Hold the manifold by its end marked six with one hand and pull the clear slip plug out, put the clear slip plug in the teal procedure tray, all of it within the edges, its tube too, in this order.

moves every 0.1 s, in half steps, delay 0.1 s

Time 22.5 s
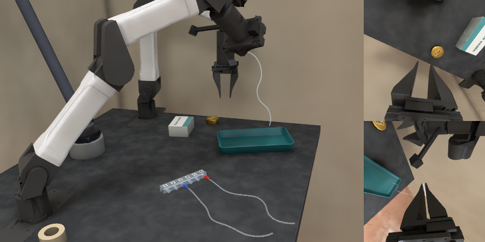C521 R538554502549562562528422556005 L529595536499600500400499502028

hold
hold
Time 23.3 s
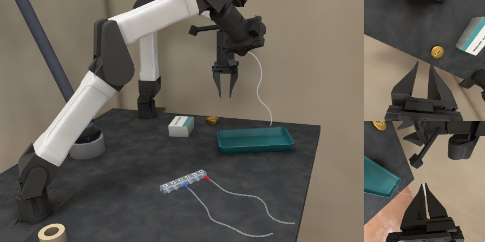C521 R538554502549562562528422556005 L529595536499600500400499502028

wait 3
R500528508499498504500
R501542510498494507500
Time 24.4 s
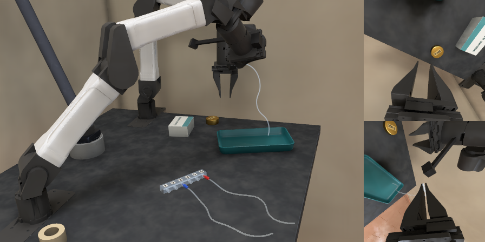C521 R536566504537564567518424563005 L529595536499600500400499502028

R489578493491470505500
R489574493492472502500
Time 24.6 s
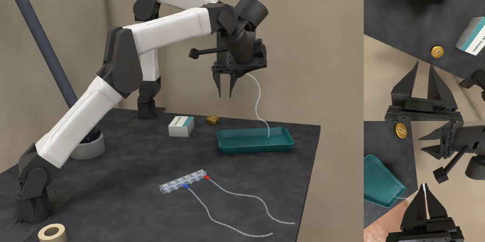C521 R535572503530567568513426566005 L529595536499600500400499501028

R489572493494472500500
R487570491494472502500
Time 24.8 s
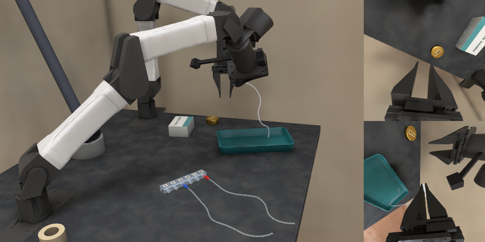C521 R534578503525568569507428569005 L529595536499600500400499502028

R486580490493474504500
R486590488491476505500
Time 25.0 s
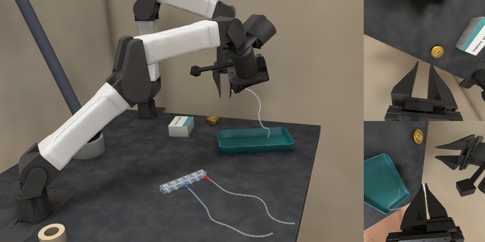C521 R533584502519569570500429570005 L529595536499600500400499502028

R485582486491478505500
R485574486492478502500
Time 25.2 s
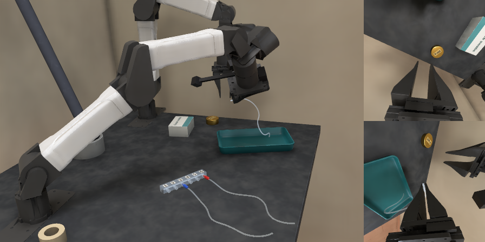C521 R531590501514571569495431572005 L529595536499600500400499502028

R490564486494480500500
R493552490495480497500
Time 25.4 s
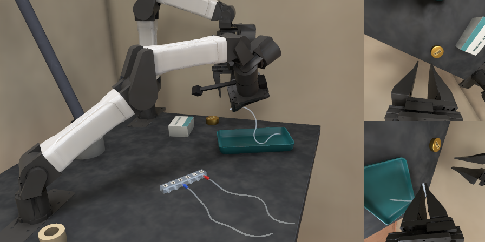C521 R531595500511573568489433573005 L529595536499600500400499502028

R494554487493482498500
R493558485492486500500
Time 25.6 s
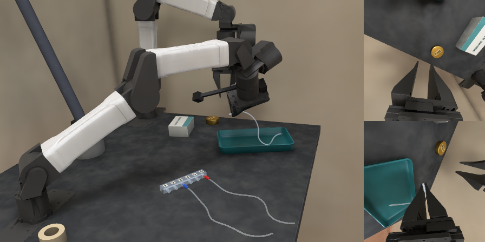C521 R530599500508574567483435574005 L529595536499600500400499502028

R492556481492488500500
R493554479490490501500
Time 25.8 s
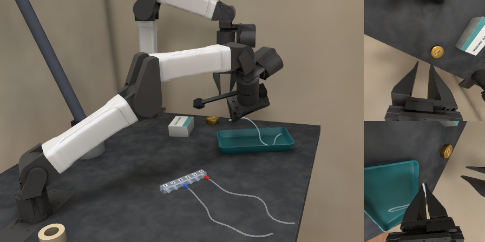C521 R530602499506575566480436574005 L529595536499600500400499502028

R493556479488490502500
R494546481490490501500
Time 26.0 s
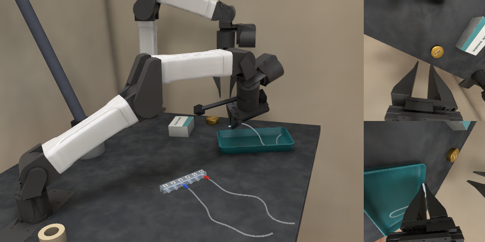C521 R529607497503577564477439576005 L529595536499600500400499502028

R497540482492490500500
R497534484494492500500
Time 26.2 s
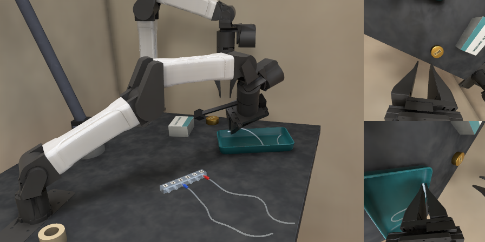C521 R528610496501578562475440576005 L529595536499600500400499502028

R498528488494496500500
R498528488494498502500
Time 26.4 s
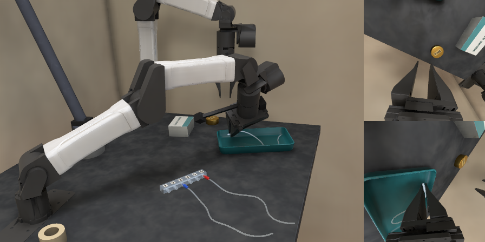C521 R528611496501579562473441576005 L529595536499600500400499502028

hold
hold
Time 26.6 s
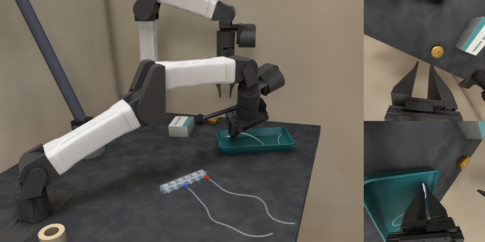C521 R528612496500579561473441576005 L529595536499600500400499502028

R500518492496500501512
hold
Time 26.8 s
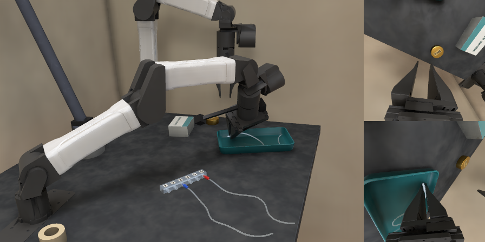C521 R528612496500579561473441576006 L529595536499600500400499502028

hold
hold
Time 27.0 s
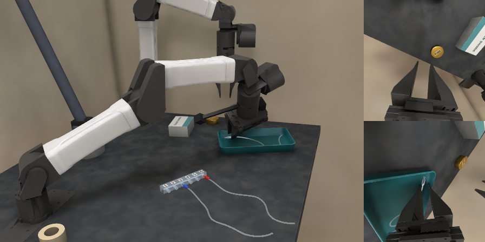C521 R528611496500578562473440575017 L529595536499600500400499502028

R500522487
R504504486496500499500
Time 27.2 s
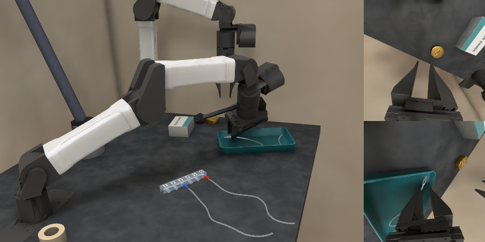C521 R528611496500578562473440575017 L529595536499600500400499502028

R507482481499502496503
R507466475500502494500
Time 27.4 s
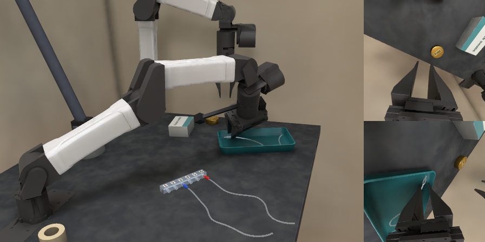C521 R528610495501578562473440575020 L529595536499600500400499502028

R498452467502500493508
R485430465501500496500
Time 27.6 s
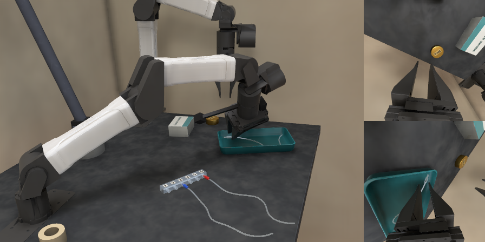C521 R527609492501579562473440576028 L529595536499600500400499501028

R468412466501500497508
R456402472499500498500
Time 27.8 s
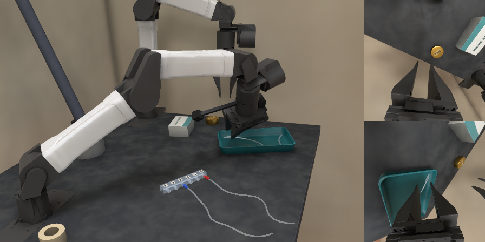C521 R525603489501579562473441576036 L529595536499600500400499502028

R442402476498500501504
R442408476
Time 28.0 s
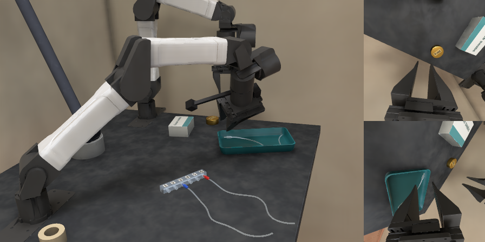C521 R520594488501579562473441576040 L529595536499600500400499501028

R441420479
R451438484499500503500
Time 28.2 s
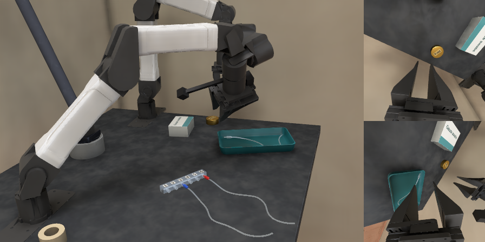C521 R515587486501579562473441576040 L529595536499600500400499501028

R460454487
R475470493
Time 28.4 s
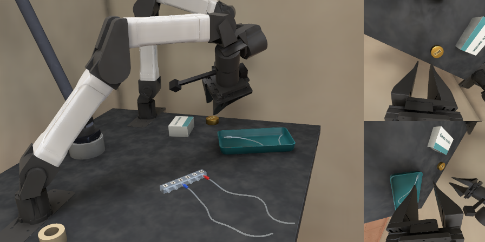C521 R512583484500579561474441576040 L529595536499600500400499502028

hold
hold
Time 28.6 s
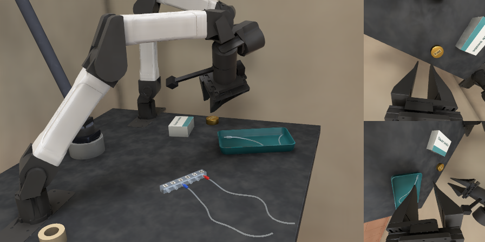C521 R511582484500579561474441576040 L529595536499600500400499502028

R490488501
hold
hold
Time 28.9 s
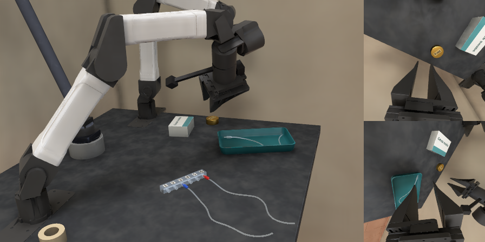C521 R511582484500579561474441576040 L529595536499600500400499501028

hold
hold
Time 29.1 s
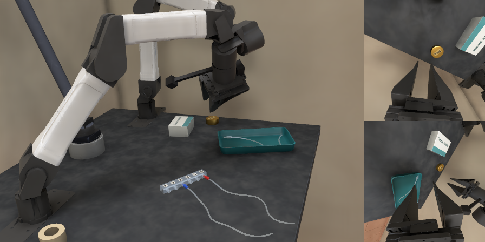C521 R511582484500579561474441576040 L529595536499600500400499501028

hold
hold
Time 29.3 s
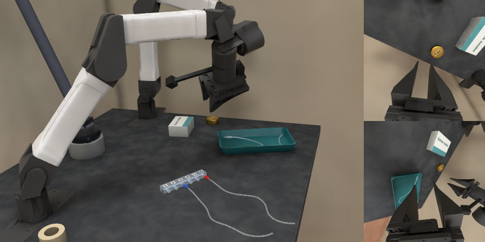C521 R511582484500579561474441576040 L529595536499600500400499501028

hold
hold
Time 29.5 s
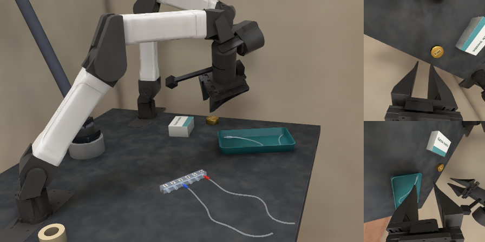C521 R511582484500579561474441576040 L529595536499600500400499501028

done
